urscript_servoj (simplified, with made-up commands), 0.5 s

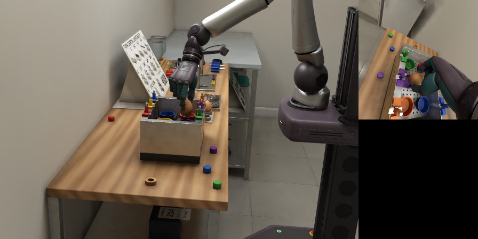R joints -32 19 -24 105 55 50 -94, 478 195 150, 0 -1 -100, 34 94 -1, 20, tips 15 23 124, 15 71 125, 6 44 65, -10 42 58, -21 41 52. Torso joints 584. Base. Camera 375 1628 593, 8 -94 -33, -99 -10 3
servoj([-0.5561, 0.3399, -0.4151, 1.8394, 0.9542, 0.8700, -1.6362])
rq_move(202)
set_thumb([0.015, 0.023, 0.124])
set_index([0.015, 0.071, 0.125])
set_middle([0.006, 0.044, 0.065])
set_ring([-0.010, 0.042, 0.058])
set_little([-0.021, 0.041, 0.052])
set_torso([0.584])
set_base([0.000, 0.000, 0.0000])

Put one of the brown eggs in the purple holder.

servoj([-0.5400, 0.3651, -0.3998, 1.8576, 0.9939, 0.8451, -1.6876])
rq_move(243)
set_thumb([0.016, 0.029, 0.123])
set_index([0.015, 0.065, 0.124])
